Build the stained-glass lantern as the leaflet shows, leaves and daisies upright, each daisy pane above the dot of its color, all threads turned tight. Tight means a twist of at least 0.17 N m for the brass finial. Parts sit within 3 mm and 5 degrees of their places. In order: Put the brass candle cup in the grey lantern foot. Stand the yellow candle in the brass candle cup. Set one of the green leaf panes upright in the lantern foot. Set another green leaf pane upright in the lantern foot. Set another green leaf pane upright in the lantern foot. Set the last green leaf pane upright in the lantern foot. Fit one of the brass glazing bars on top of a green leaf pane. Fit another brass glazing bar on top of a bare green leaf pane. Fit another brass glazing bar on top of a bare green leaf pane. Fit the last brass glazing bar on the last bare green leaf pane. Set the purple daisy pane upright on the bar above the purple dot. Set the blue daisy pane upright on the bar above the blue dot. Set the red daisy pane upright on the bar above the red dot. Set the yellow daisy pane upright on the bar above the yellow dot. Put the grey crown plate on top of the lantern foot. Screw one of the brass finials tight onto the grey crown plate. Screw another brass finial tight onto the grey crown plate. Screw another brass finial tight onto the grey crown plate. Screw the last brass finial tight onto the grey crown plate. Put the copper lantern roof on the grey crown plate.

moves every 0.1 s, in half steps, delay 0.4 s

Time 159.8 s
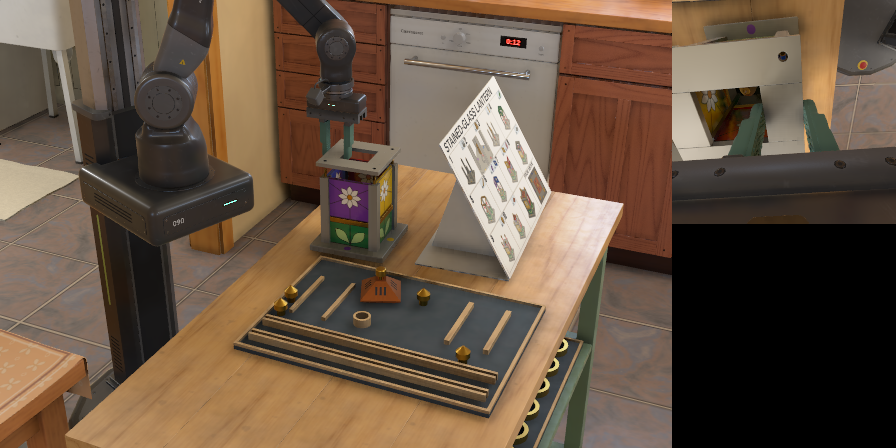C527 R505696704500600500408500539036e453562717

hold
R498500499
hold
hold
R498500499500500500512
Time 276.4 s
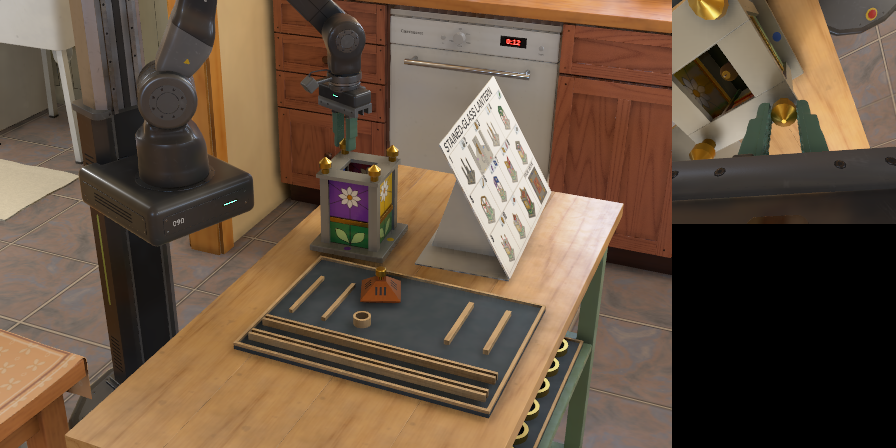C527 R510696716500600500437500578024e455563722

hold
hold
hold
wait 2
R498498499500474500500
R498498499500428500500
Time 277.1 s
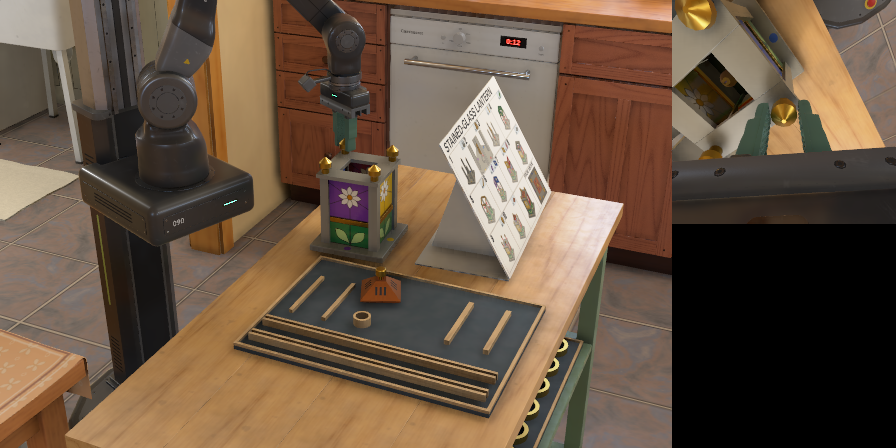C527 R510696716500600500442500581034e455563722

R498500499500394500500
R499500497502384501500
R499500497502384501500
R498498499500384500500
R498498499500382500500
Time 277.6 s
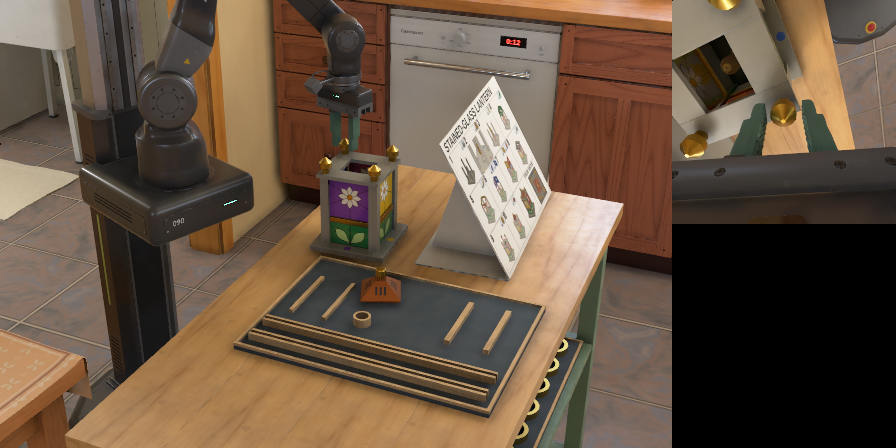C527 R510696716500600499418500557034e455563722

R498500499500382500500
R498500499500384500500
R498500499500384500500
R498498499500382500500
R498498499500382500500
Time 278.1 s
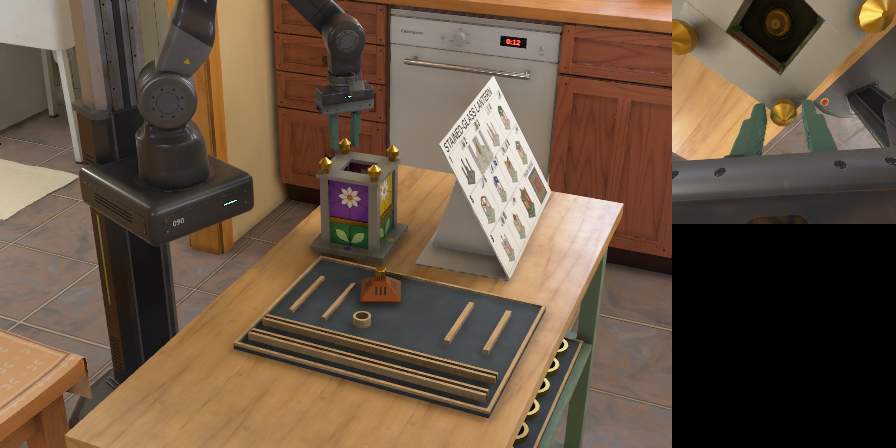C527 R509696716500600500412500453034e455563722

R498498499500382500500
R499500497500384500500
R499500497500384500500
R498500499500382500500
R498500499500382500500
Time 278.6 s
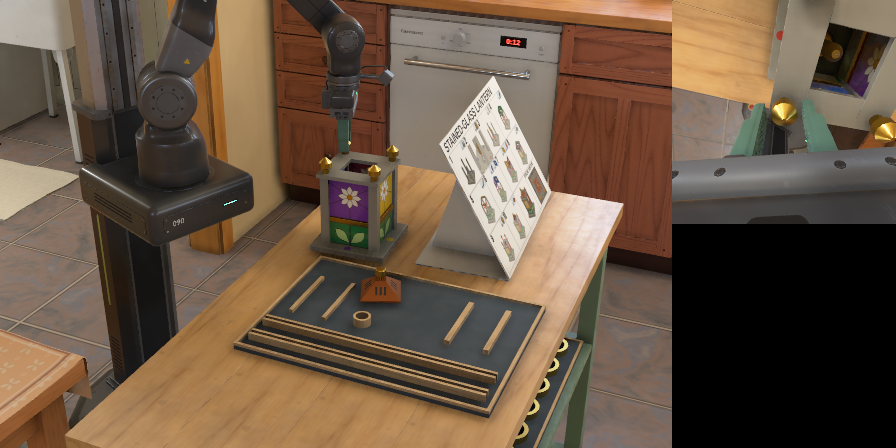C527 R509696716500600500501500400034e455563722

R498498499500384500500
R500498500500384500500
R500500500500382500500
R498500499500382500500
R498498499500384500500
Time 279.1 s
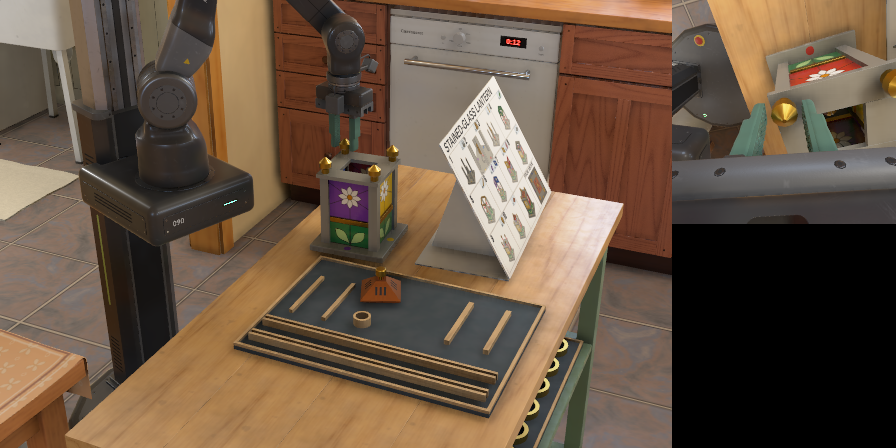C527 R509697716500600500589500454034e455563722

R498498499500410500466
R499500497500454500500
hold
hold
hold
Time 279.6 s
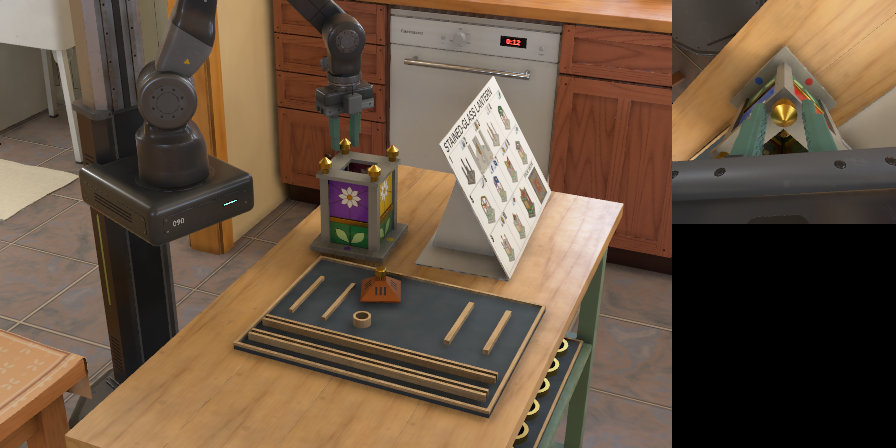C527 R510696716500600500580500560034e455563722

hold
R498498499500526500500
R498498499500572500500
R498498499500604500500
R498498499500614500500
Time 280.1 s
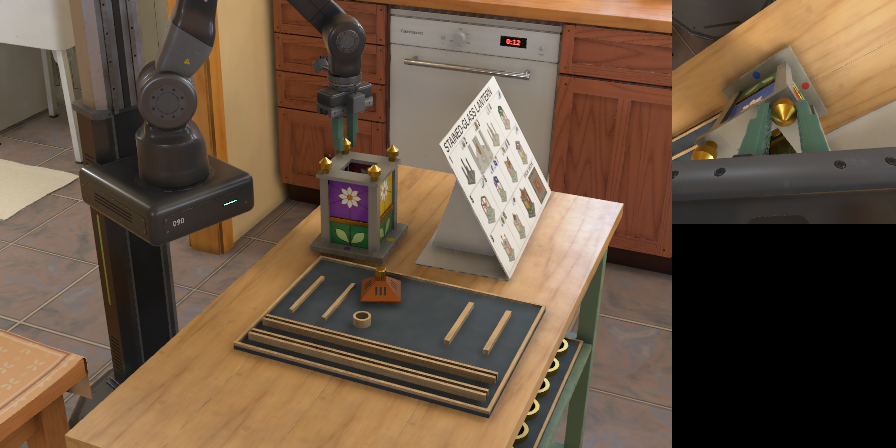C527 R510697716500600500576500565024e455563722

R498498499500614500500
R498498499500614500500
R498498499500614500500
R498498499500614500500
R498498499500616500500
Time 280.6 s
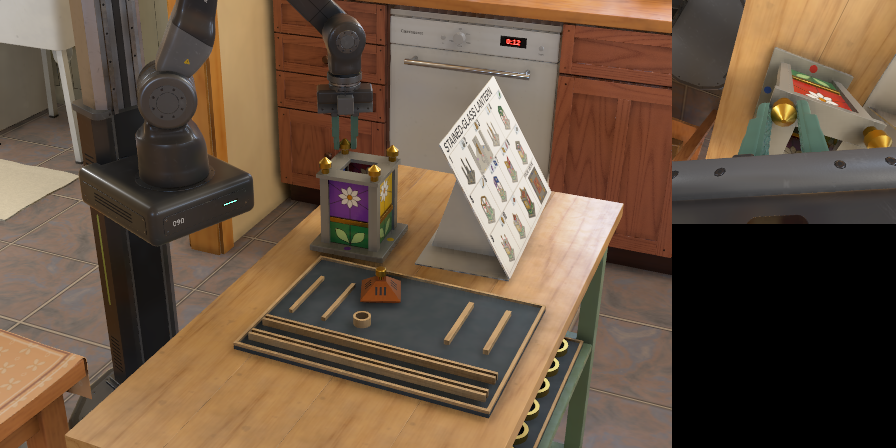C527 R510697716500600500600500493024e455563722

R498498499500616500500
R498498499500614500500
R498498499500614500500
R498498499500616500500
R498498499500616500500
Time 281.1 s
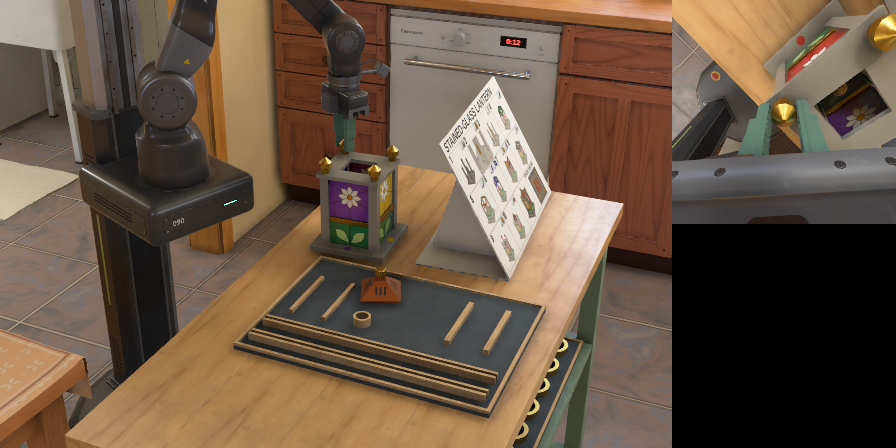C527 R509697716500600500542500409024e455563722

R498498499500614500500
R498498499500614500500
R499498497500614500500
R499498497500614500500
R499498497500616500500
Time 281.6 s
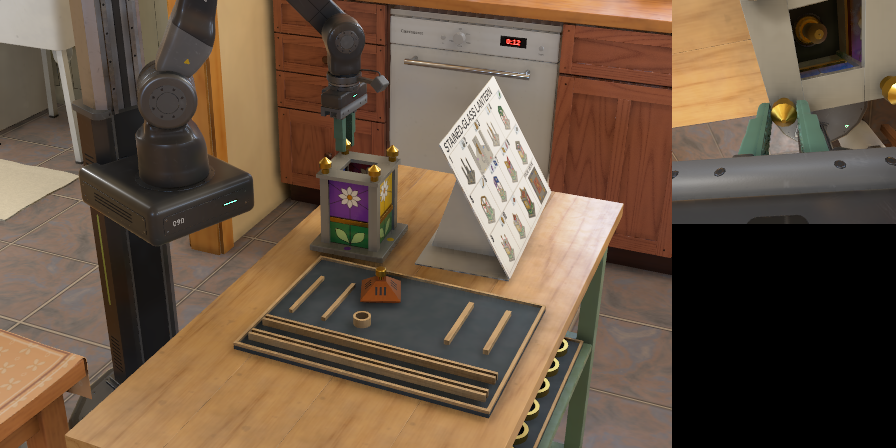C527 R510697716500600500433500426024e455563722

R498498499500616500500
R498498499500616500500
R498498499500616500500
R498500499500590500500
R498500499500546500500
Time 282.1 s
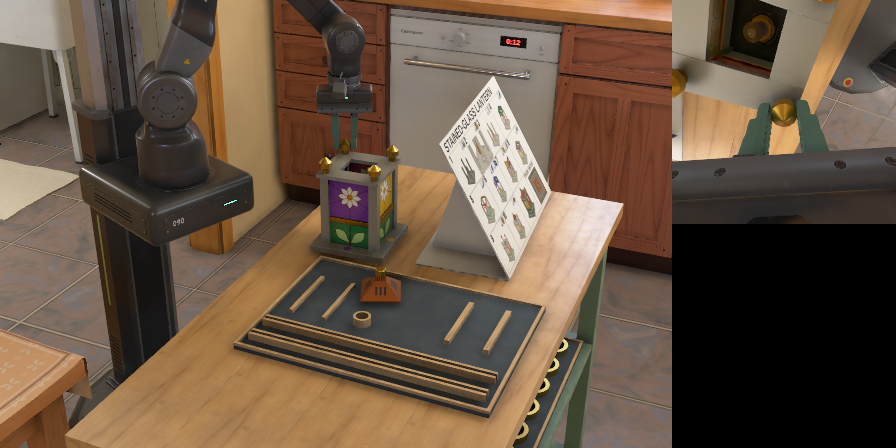C527 R510697716500600500401500512024e455563722

hold
hold
hold
hold
hold
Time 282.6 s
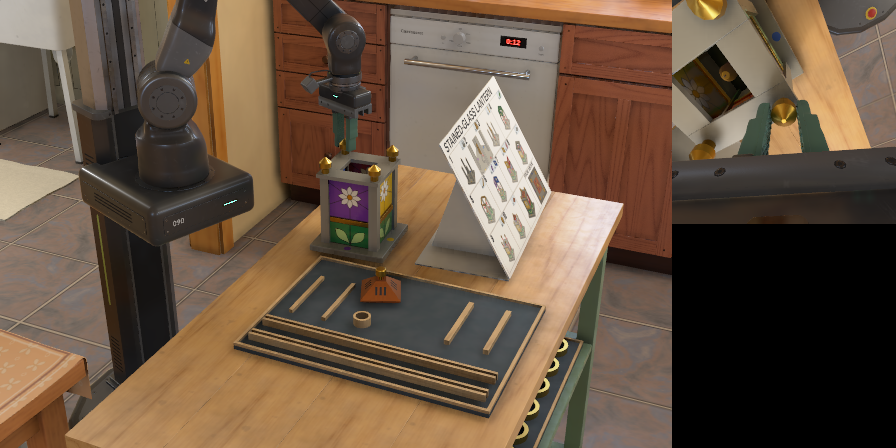C527 R510697716500600500434500575024e455563722

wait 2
R496500499500506500500
R496500499500510500500
R498500499500512500500
R498500499500512500500
R498500499500510500500
R498500499500508500500
hold
R498500499500504500500
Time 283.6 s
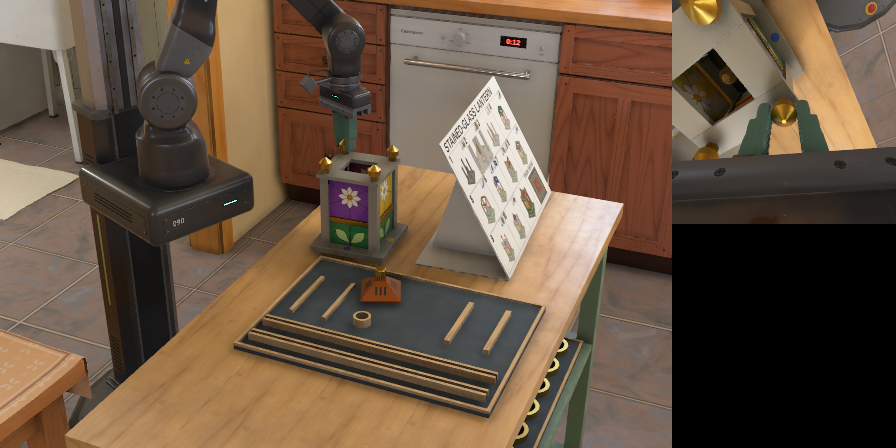C527 R510697716500600500438500578024e455563722

hold
hold
R498500499500502500513
hold
hold
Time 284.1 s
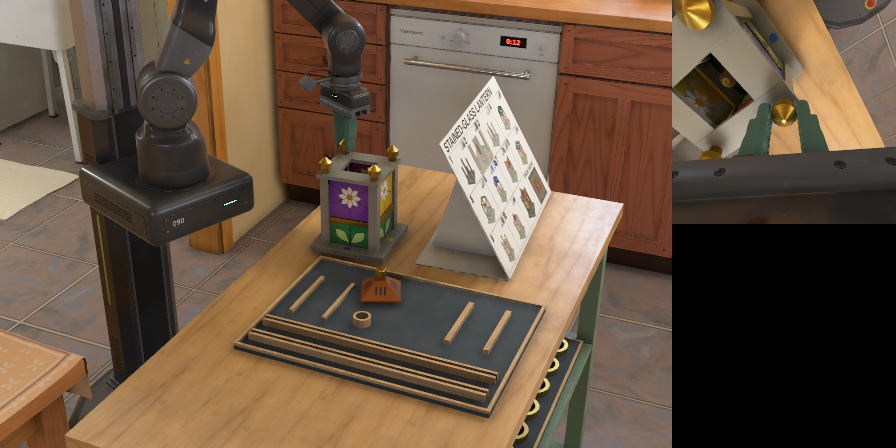C527 R510697716500600500442500581024e455563722

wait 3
R499482497
R500452496
R502442479501496498500
R506454451501488498500
R516474420500482500500
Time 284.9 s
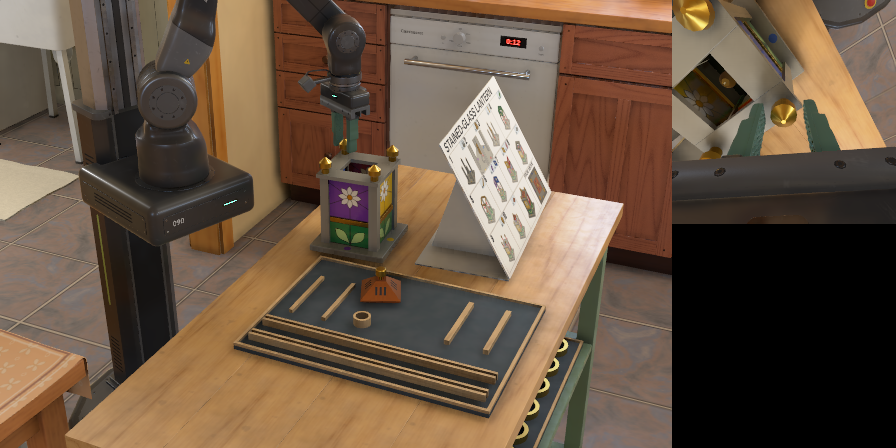C527 R510697716500600500442500582037e455563722

R525488394499474502500
R526496379500470500500
R526500373500470500500
R526504373498470499500
R528510374498468499500
